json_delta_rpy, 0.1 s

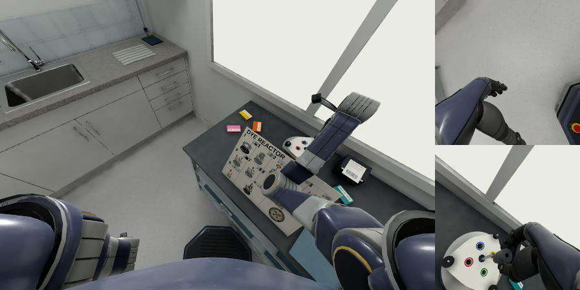R 506 -417 1092, -3 2 -100, 71 -71 -3, 20, tips 15 27 124, 24 62 125, 7 62 126, -10 43 56, -22 42 51. L 29 467 594, -38 -44 -81, -38 -72 57, 96, tips 15 12 123, 21 -106 124, 4 -106 125, -13 -107 122, -28 -104 102. Base. Camera 105 3 1570, 57 2 -82, 4 -100 0

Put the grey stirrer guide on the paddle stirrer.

{"right": {"position": {"x": 1.9, "y": 1.1, "z": -5.5}, "grip": 0.05}}
